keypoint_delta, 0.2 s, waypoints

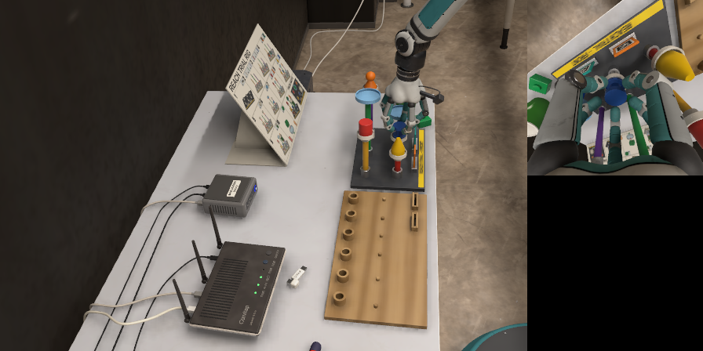R 285 961 1442, -9 100 1, -99 -9 10, 46, tips 0 -31 146, 29 -9 146, 19 25 146, -18 25 146, -30 -10 146. Base. Camera 1087, -6 61 79, 99 10 0

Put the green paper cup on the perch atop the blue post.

R507485507509501499489499501t500494500i506497500m504505500r496505500l494498500 B500500500
